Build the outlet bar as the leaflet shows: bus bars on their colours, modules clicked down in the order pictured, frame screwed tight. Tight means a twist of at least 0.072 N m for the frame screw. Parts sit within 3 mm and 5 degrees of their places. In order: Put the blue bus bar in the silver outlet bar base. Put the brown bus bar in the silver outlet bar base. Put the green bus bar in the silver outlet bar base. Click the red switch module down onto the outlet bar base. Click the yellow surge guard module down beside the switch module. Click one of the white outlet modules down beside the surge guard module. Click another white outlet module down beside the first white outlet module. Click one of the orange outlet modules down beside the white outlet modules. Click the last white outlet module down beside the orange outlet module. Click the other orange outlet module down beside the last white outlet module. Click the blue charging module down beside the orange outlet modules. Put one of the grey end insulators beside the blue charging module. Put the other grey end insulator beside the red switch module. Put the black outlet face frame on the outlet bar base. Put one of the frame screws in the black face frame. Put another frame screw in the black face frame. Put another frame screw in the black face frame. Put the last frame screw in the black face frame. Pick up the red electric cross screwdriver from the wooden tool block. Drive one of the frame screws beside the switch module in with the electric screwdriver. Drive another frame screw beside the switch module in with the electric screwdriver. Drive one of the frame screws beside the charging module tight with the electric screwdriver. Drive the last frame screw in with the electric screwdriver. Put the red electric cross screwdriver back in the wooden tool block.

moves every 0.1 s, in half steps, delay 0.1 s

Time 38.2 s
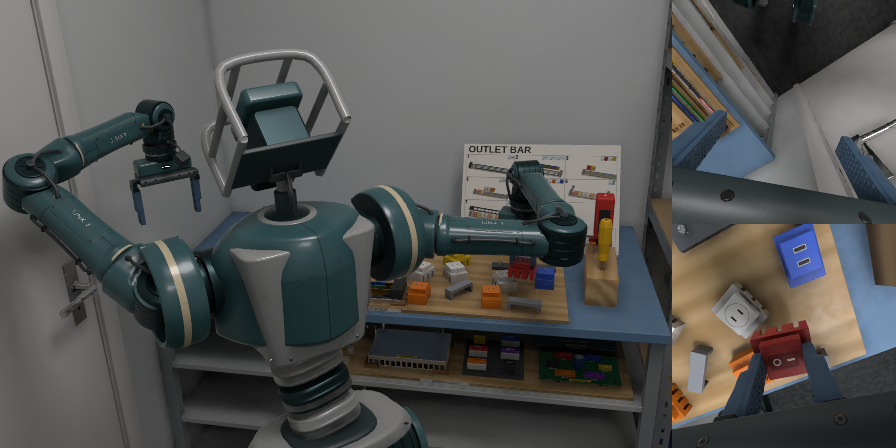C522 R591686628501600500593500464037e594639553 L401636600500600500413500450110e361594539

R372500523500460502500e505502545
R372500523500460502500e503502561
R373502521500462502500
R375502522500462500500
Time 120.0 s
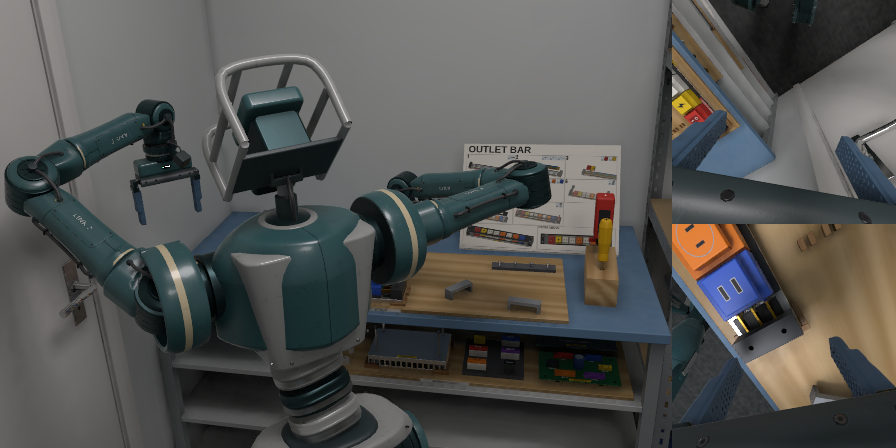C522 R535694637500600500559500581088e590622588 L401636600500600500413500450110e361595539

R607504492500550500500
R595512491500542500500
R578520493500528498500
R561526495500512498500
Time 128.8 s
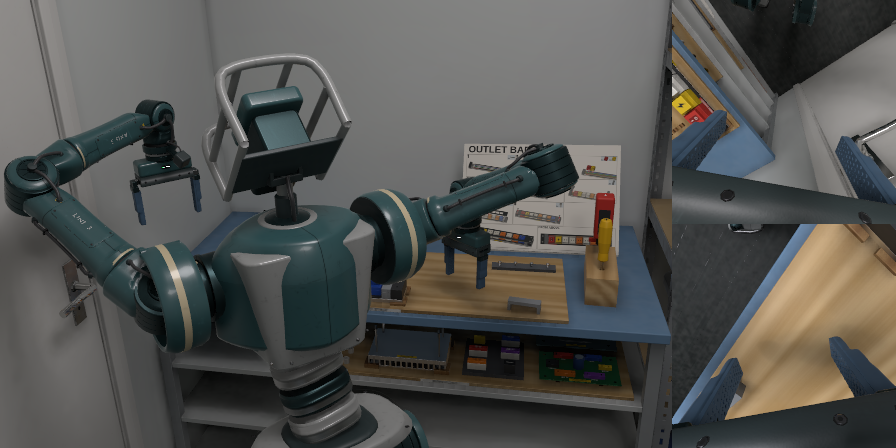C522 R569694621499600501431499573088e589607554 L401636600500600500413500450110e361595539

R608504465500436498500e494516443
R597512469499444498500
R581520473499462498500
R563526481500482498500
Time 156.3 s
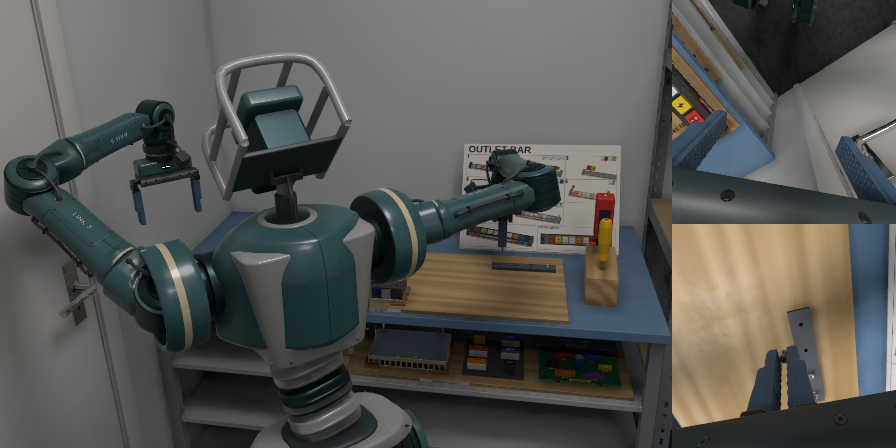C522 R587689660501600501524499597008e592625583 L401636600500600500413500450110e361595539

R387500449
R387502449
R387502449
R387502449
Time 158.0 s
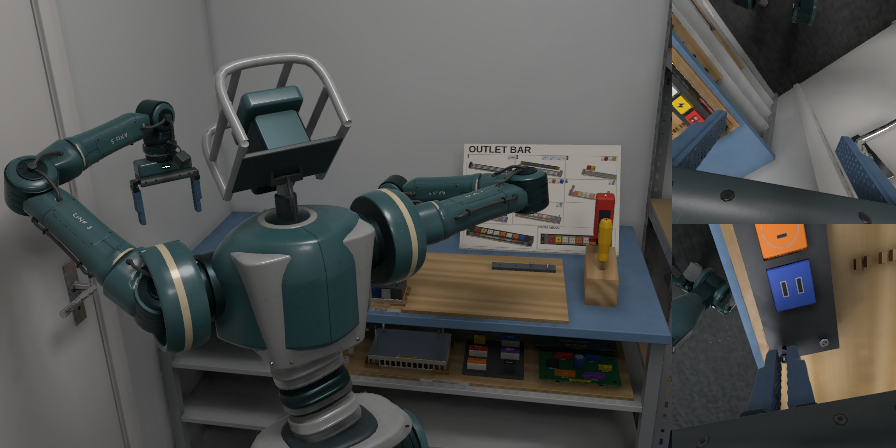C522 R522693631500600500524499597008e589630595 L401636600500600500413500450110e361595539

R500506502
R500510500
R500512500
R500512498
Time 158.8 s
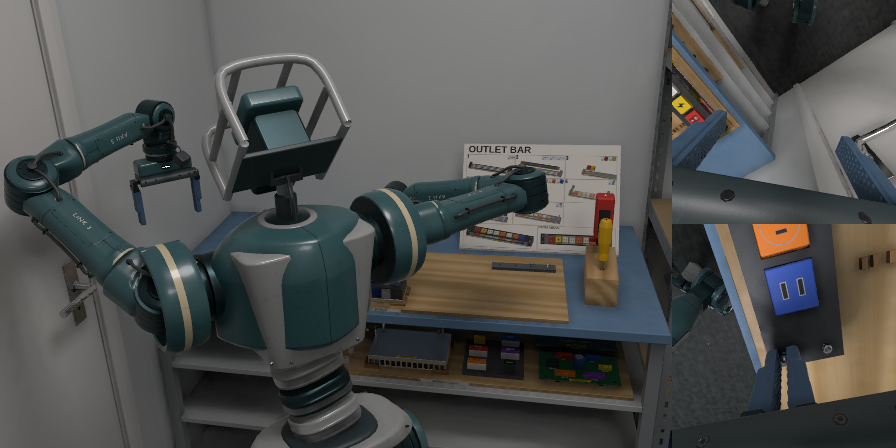C522 R522698631500600501524499597008e588630596 L401636600500600500413500450110e361595539

R500500500
hold
hold
hold
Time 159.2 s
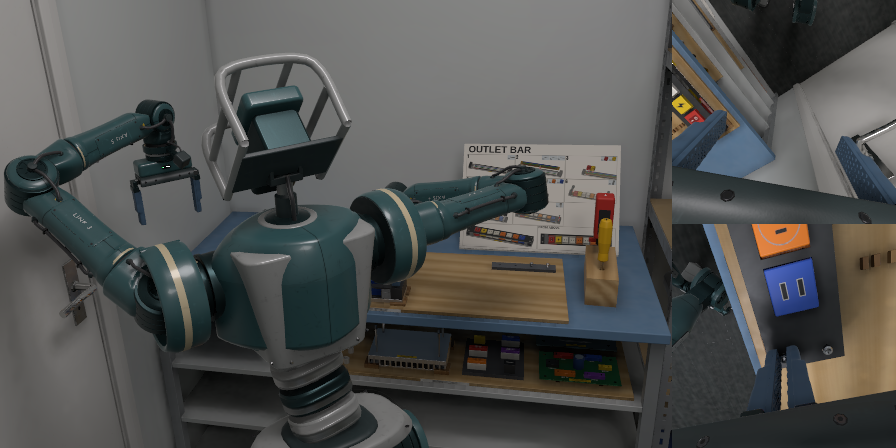C522 R522698631500600501524499597008e588630596 L401636600500600500413500450110e361595539

hold
hold
R500500500500500500511
hold
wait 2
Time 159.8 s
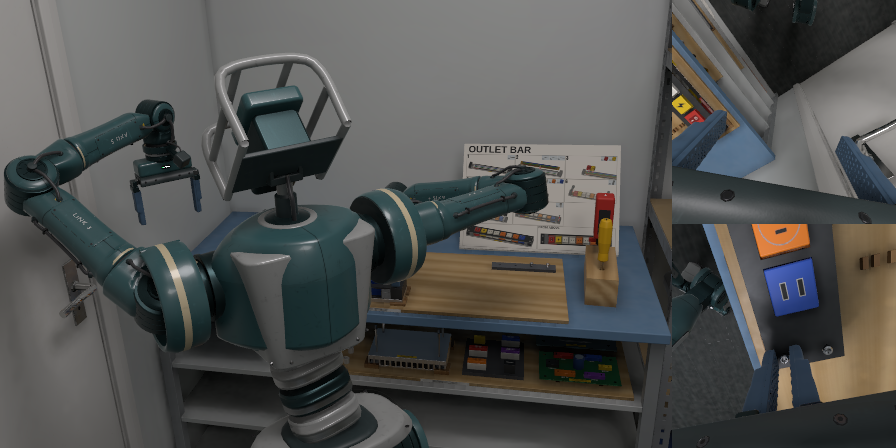C522 R522698631500600501524499597019e588630596 L401636600500600500413500450110e361595539

R500498500
R500484500
R504468501
R537472516
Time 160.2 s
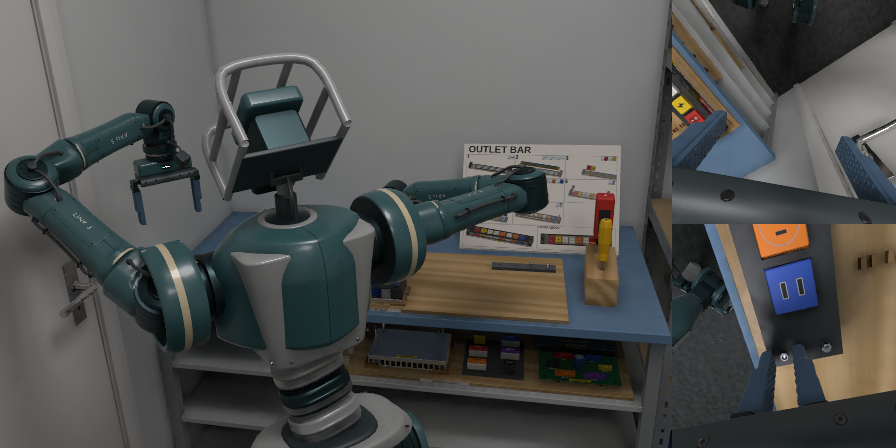C522 R523694631500600501524499597019e589630595 L401636600500600500413500450110e361595539

R583488531
R613498543
R621500545
R620500547e507482456
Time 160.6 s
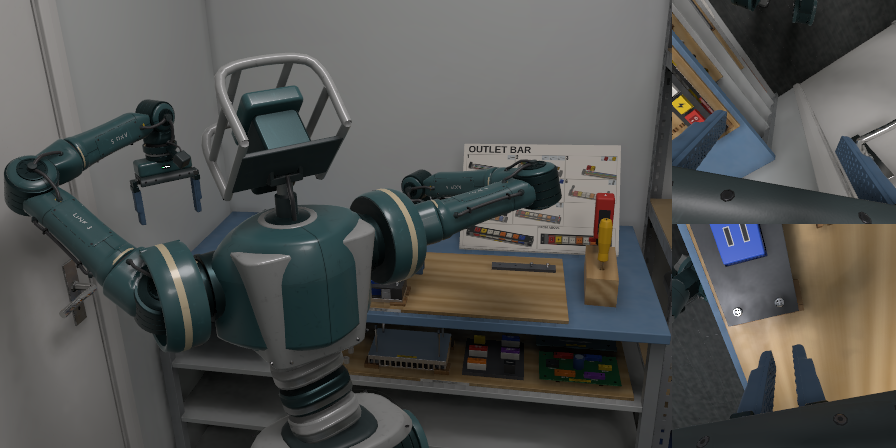C522 R543693639500600500524500597019e592622583 L401636600500600500413500450110e361595539

R620502547e506494468
R622502547e502496484
R623500546e502502492
R621500545
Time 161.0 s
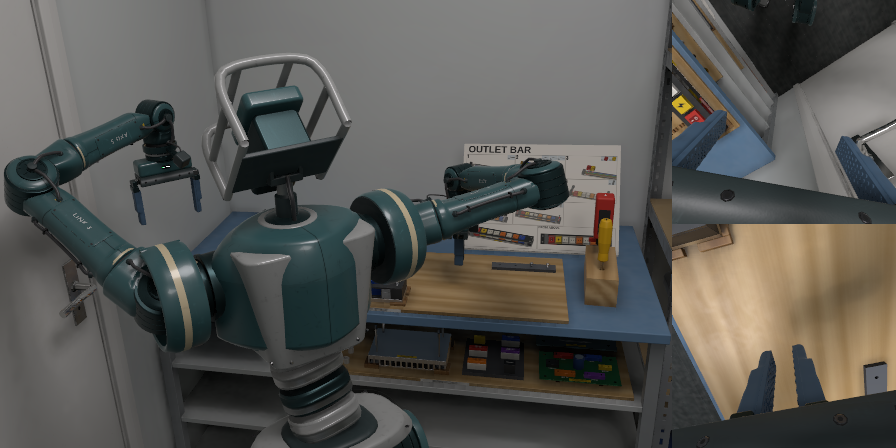C522 R569693648500600500524500597019e593622578 L401636600500600500413500450110e361595539

R620500547
R620504547
R616506546
R605514541
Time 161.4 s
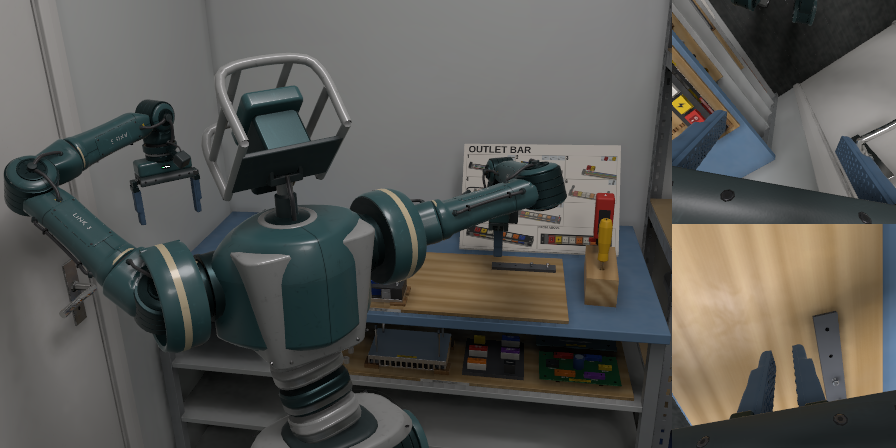C522 R594694658499600500524500597019e592624583 L401636600500600500413500450110e361595539

R590524535
R571534528
R552538523
R529528516
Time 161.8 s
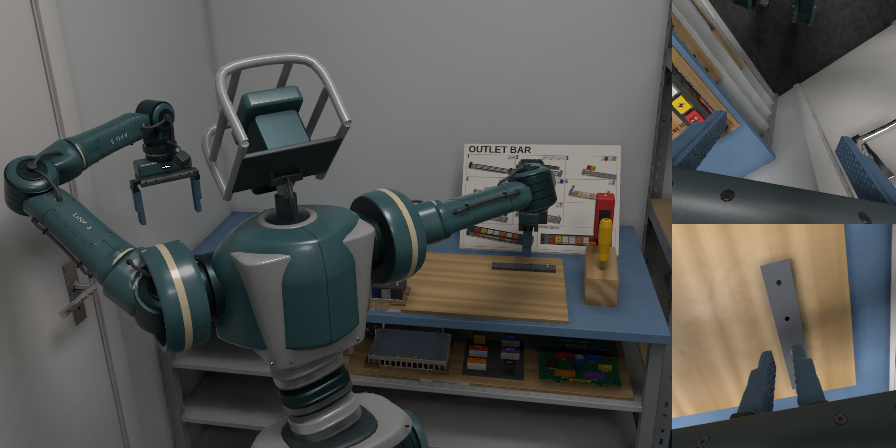C522 R610700664499600500524500597019e590629593 L401636600500600500413500450110e361595539

hold
hold
hold
hold
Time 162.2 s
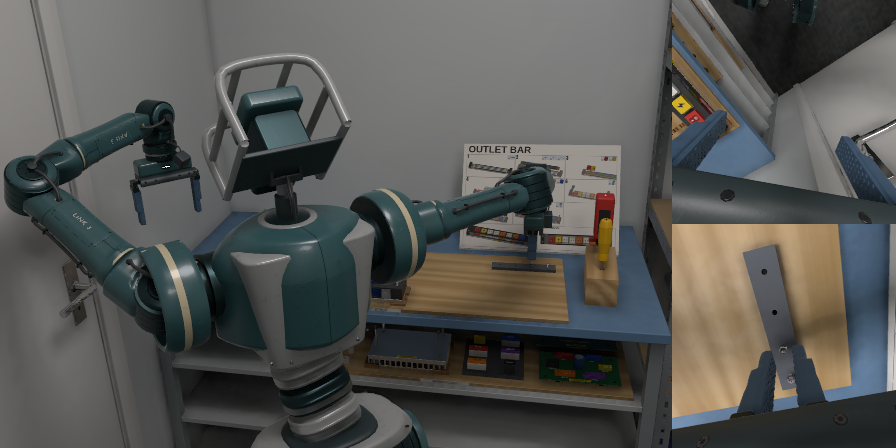C522 R612701664500600500524500597019e589630594 L401636600500600500413500450110e361595539

hold
R500516500
R500530500
R500528500
R502514500
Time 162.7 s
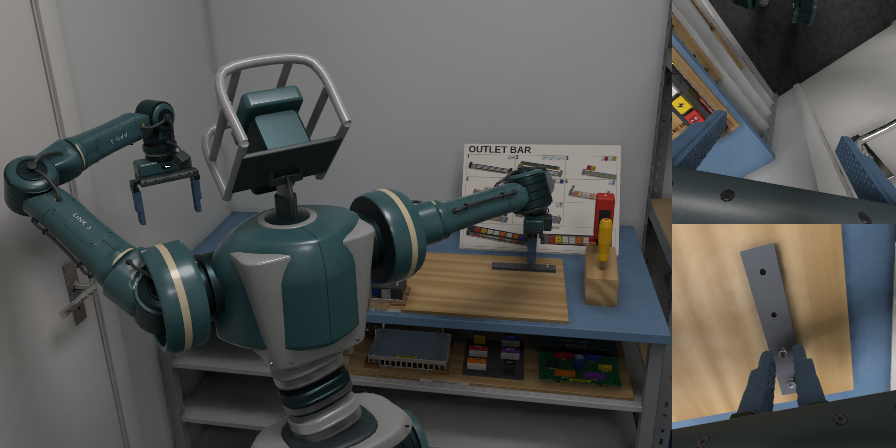C522 R611705664500600500524500597019e589631595 L401636600500600500413500450110e361595539

R500504500
R500502500
R500502500500500500481
R500500500
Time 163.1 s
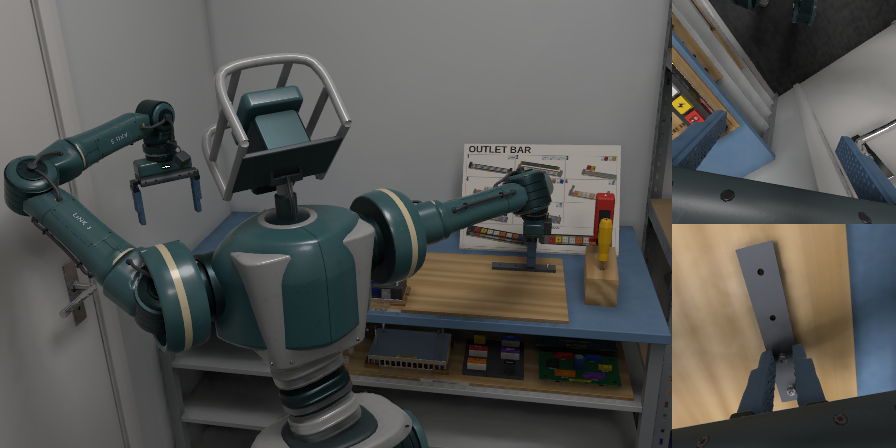C522 R612706665500600500524500597019e589631595 L401636600500600500413500450110e361595539

hold
hold
hold
hold
R500488500
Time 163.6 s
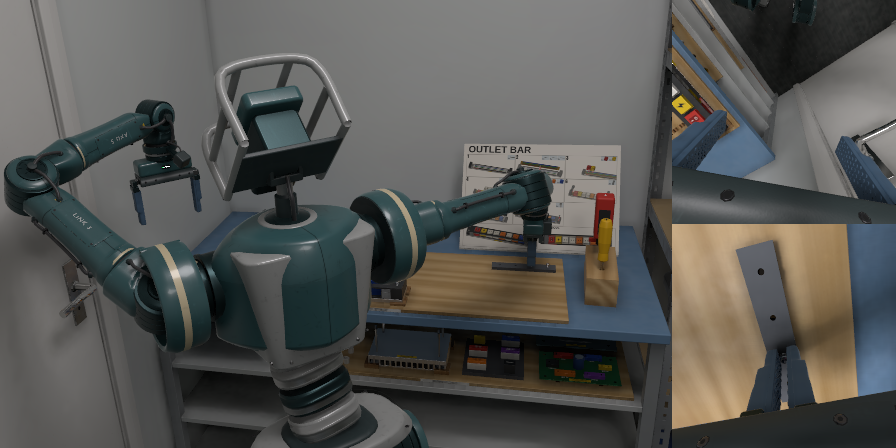C522 R612706664500600500524500597008e589631595 L401636600500600500413500450110e361595539

R500474500
R500460500
R494448500
R456440501e507492479
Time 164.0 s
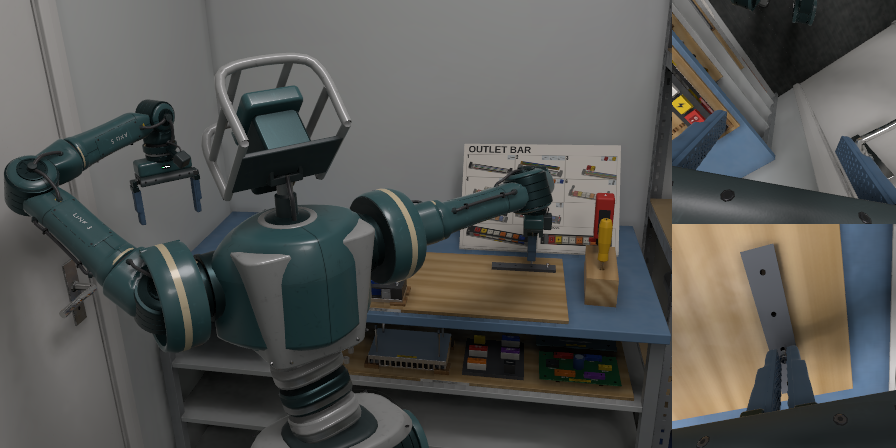C522 R611700664500600500524500597008e590629593 L401636600500600500413500450110e361595539

R415438501e509490473
R384456502e506492483
R372480501
R365496503
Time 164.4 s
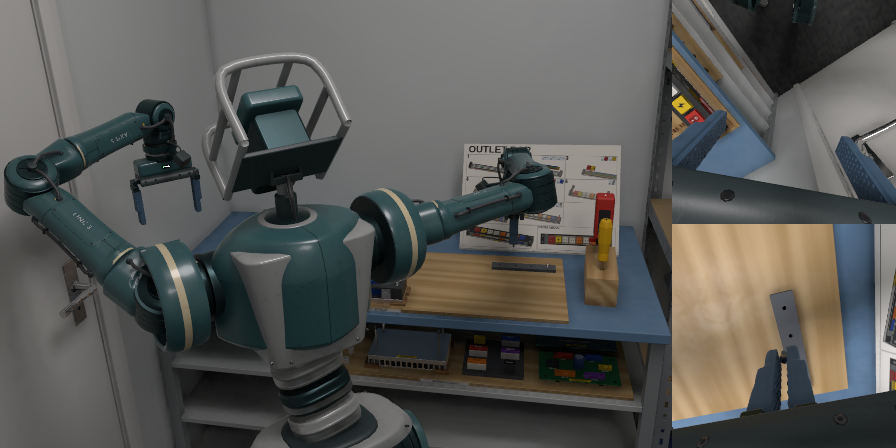C522 R593689665501600500524499597008e591627589 L401635600500600500413500450110e361595539

R364500501
R364502501
R366502501
R365502503
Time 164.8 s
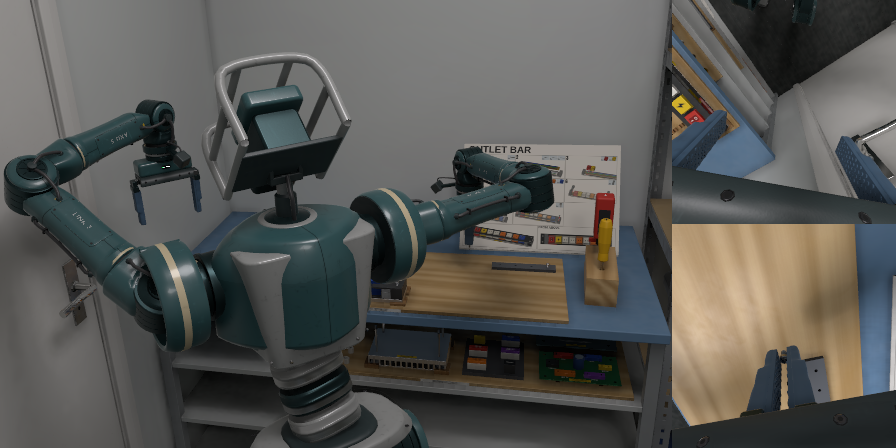C522 R565689665501600500524499597008e589630595 L401636600500600500413500450110e361595539

R366502501
R366502501
R368500502
R367500503
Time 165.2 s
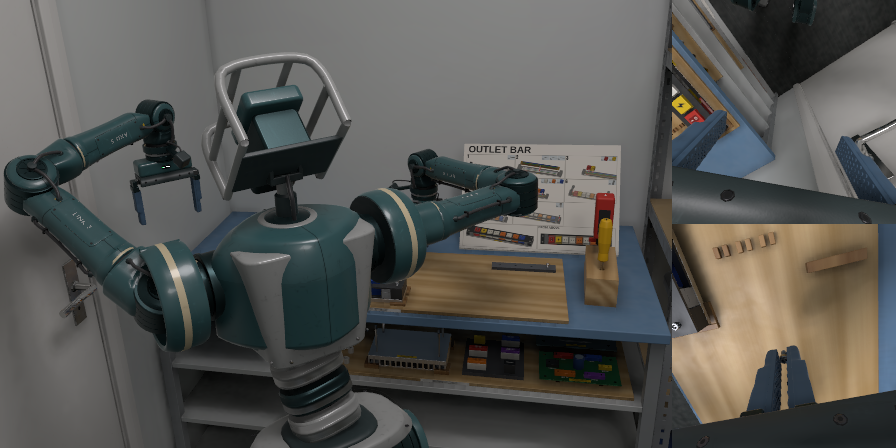C522 R536689666500600500524500597008e582637608 L401636600500600500413500450110e361595539

R367500503
R365502503e422538579
R365500503
R366500501
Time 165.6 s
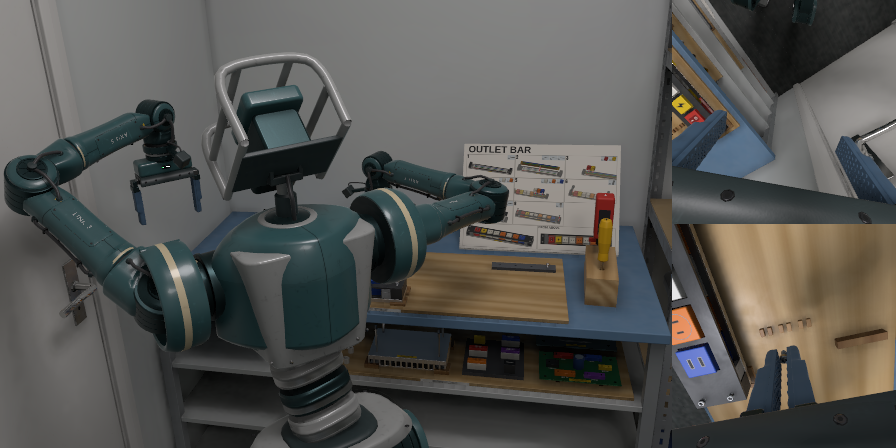C522 R508689666500600500524500597008e566646625 L401636600500600500413500450110e361595539

R368502502
R368502502
R367500503
R367500503
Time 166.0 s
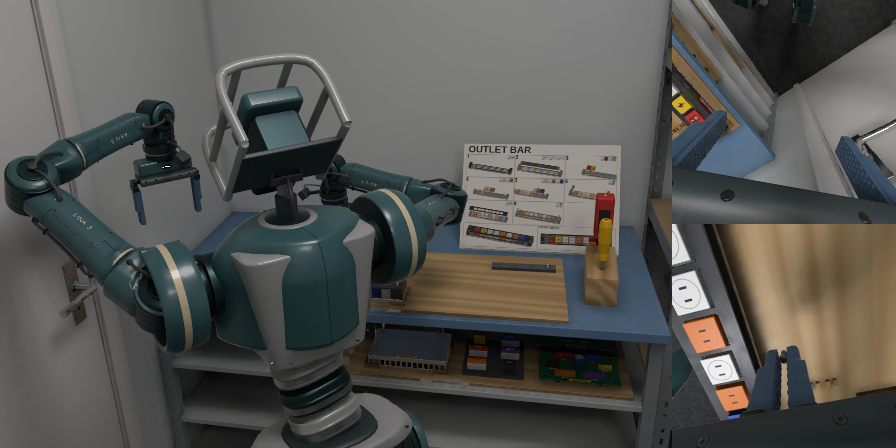C522 R480689666500600500524500597008e544651637 L401636600500600500413500450110e361595539

R367500503
R365500503
R365500503
R367500503
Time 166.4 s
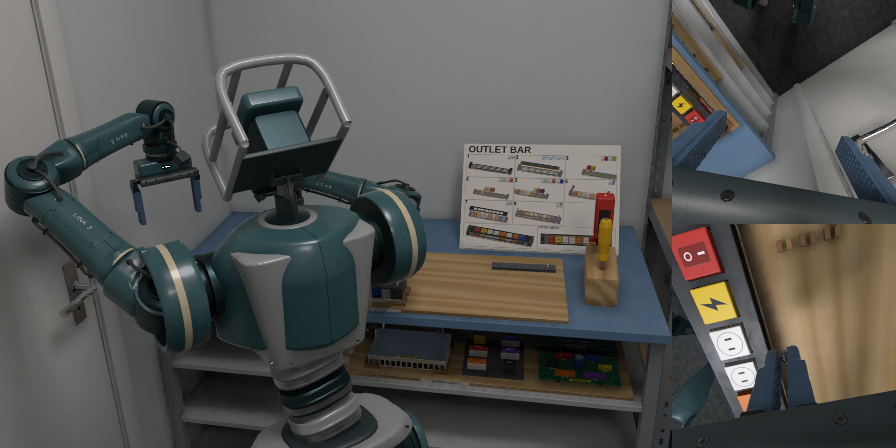C522 R451689667501600499524500597008e517651641 L401636600500600500413500450110e361595539

R371500502
R384504504
R398510505
R418520504
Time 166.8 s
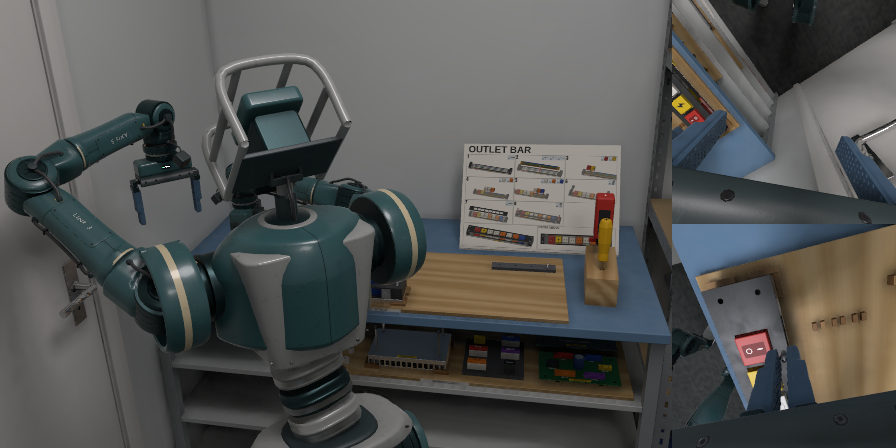C522 R428689667501600499524500597008e496648639 L401636600500600500413500450110e361595539

R441526504
R468520504
R491508504501500502500
hold
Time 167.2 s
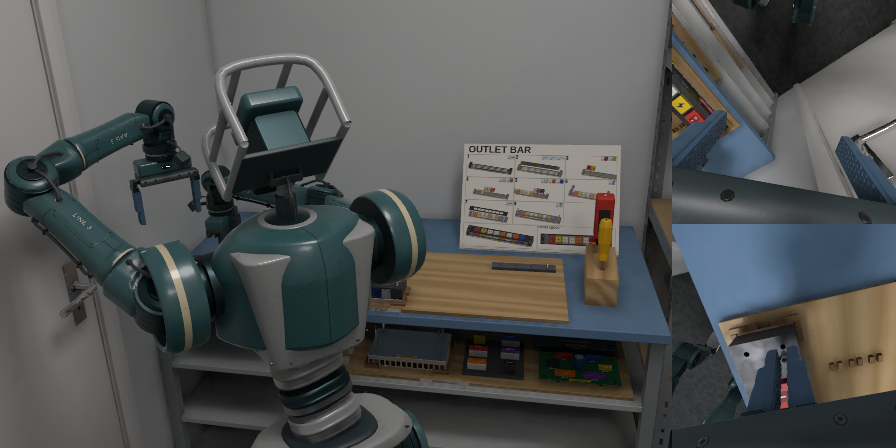C522 R415694667501600500524500597008e481646633 L401636600500600500413500450110e361595539

hold
R500502500
hold
R502504500
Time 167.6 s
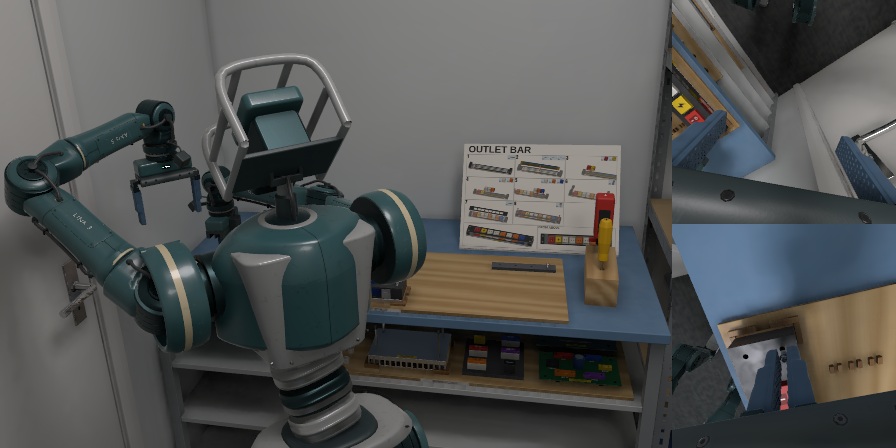C522 R415694667500600500524500597008e482646633 L401636600500600500413500450110e361595539

R502508500
R500510500
R500512500
R500512500
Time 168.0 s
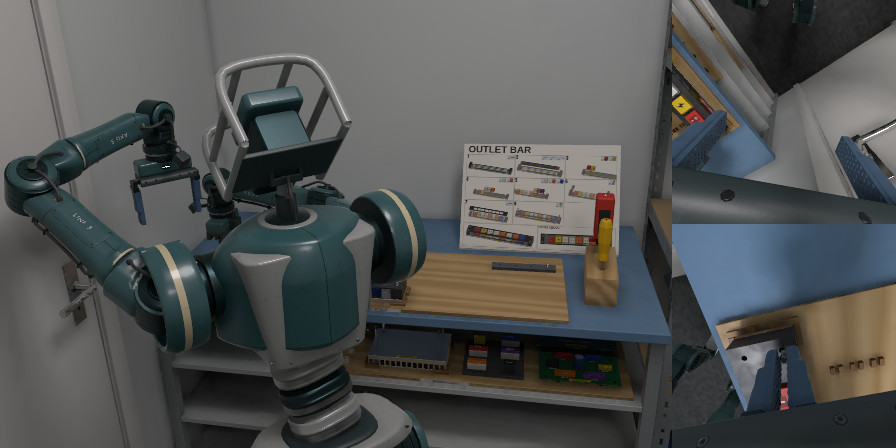C522 R415695667500600500524500597008e482647633 L401636600500600500413500450110e361595539

R500512500
R500512500
R500500500
hold
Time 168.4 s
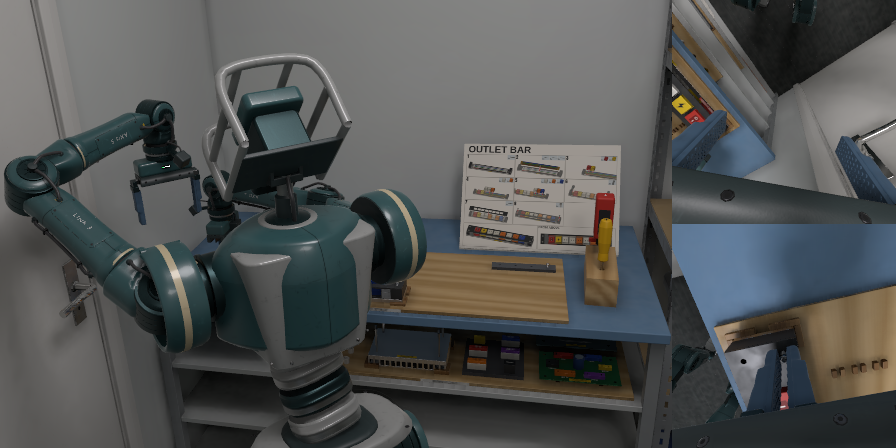C522 R415696667500600500524500597008e482647633 L401635600500600500413500450110e361595539

hold
hold
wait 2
R502502499
R504502499
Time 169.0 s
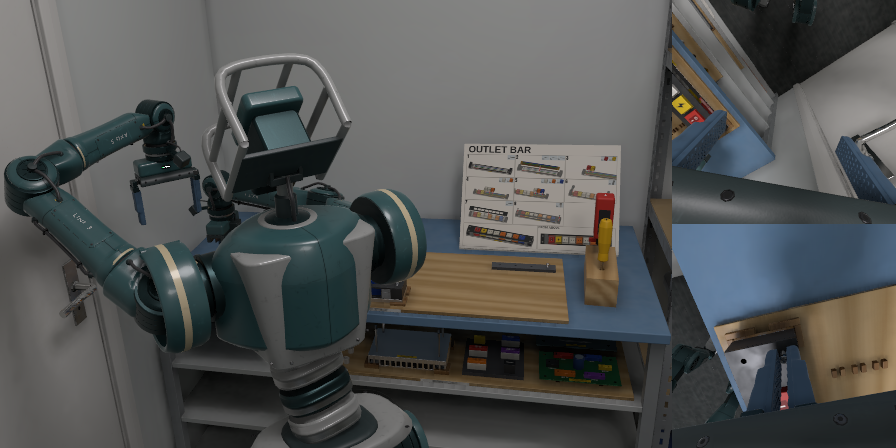C522 R415696667500600500524500597008e483648633 L401636600500600500413500450110e361595539

R504502501
R501502504
hold
R499502504
